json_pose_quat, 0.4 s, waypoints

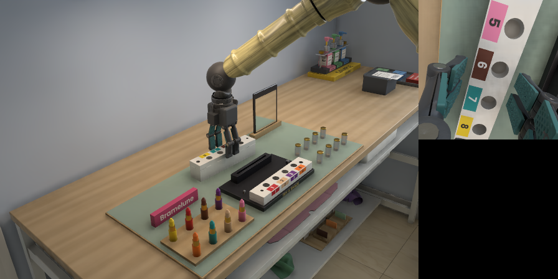R 845 -152 932, 0 0 -100, -100 9 0, 64. Base. Camera 82 685 1519, 63 -64 -44, -73 -68 -5
{"arm": {"position": [0.845, -0.152, 0.932], "rotation": [0.001, 0.675, -0.738, 0.000], "gripper": 0.064}, "base": [0.000, 0.000, 0.000]}

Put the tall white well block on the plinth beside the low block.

{"arm": {"position": [0.845, -0.152, 0.922], "rotation": [-0.003, 0.676, -0.737, -0.002]}}
